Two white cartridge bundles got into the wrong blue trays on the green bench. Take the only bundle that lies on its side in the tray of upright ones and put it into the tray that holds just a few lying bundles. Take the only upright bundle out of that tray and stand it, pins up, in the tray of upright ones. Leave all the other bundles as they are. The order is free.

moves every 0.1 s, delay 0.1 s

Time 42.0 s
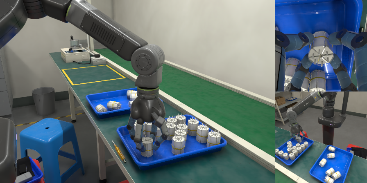C520 R508596401500600500412500548042t500472647i527501646m500529647r471500647e429493424

hold
hold
Ri501499500
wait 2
R500486500t500494500i506500500m500505500r494500500
R500470500t500489500i511500500m500511500r489500500
R500450500t500486500i514500500m500514500r486500500e485479490
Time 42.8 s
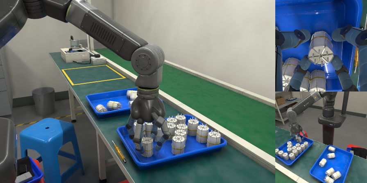C520 R508596401500600500412500548052t500466647i534500647m500534647r466500646e428493424

R500438500e482475487
R500433500
R500434500
R500446500
R500459500
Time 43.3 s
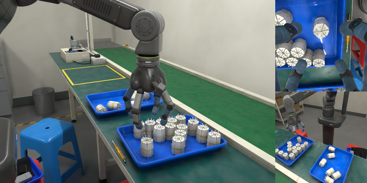C520 R508572401500600500412500548079t500452647i547500647m500548647r453500646e421484420

R500476499
hold
hold
hold
hold
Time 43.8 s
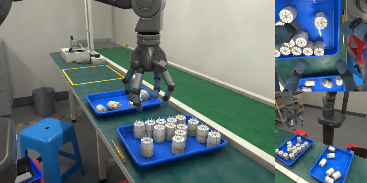C520 R508561401500600500412500548080t500452647i548500647m500548647r452500646e419482418

hold
hold
hold
hold
hold
